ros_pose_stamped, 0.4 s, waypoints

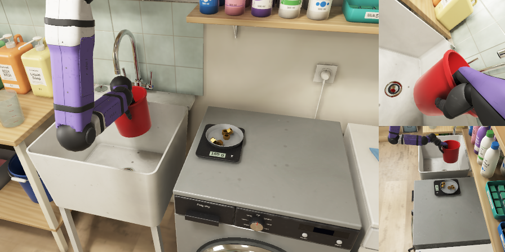R -77 302 923, 21 18 -96, -71 71 -3, 0, tips 15 41 121, 21 55 121, 4 51 123, -12 50 120, -27 51 106. Camera 476 -692 1651, -23 78 -58, 96 26 -2
pose: {position: {x: -0.0768, y: 0.3022, z: 0.9229}, orientation: {x: -0.380, y: 0.914, z: 0.041, w: 0.133}}
gripper: {position: 0.0000}
thumb: {thumb_x: 0.0154, thumb_y: 0.0414, thumb_z: 0.1210}
index: {index_x: 0.0210, index_y: 0.0551, index_z: 0.1211}
middle: {middle_x: 0.0040, middle_y: 0.0511, middle_z: 0.1226}
ring: {ring_x: -0.0120, ring_y: 0.0496, ring_z: 0.1197}
little: {little_x: -0.0268, little_y: 0.0507, little_z: 0.1063}

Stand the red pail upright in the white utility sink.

pose: {position: {x: -0.1770, y: 0.3086, z: 0.8102}, orientation: {x: -0.368, y: 0.925, z: 0.080, w: 0.056}}
gripper: {position: 0.0001}
thumb: {thumb_x: 0.0127, thumb_y: 0.0709, thumb_z: 0.1033}
index: {index_x: 0.0207, index_y: 0.0475, index_z: 0.1188}
middle: {middle_x: 0.0059, middle_y: 0.0287, middle_z: 0.1077}
ring: {ring_x: -0.0117, ring_y: 0.0476, ring_z: 0.1189}
little: {little_x: -0.0268, little_y: 0.0505, little_z: 0.1067}
